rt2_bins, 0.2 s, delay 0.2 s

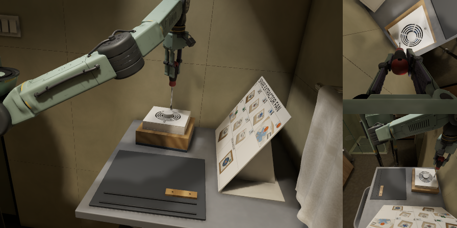R 765 252 268, 4 12 -99, -83 -54 -10, 31. Base. Camera 496 -749 522, 24 89 -39, 97 -23 7

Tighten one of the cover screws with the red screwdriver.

0 128 129 128 122 119 216 213 128 128 128
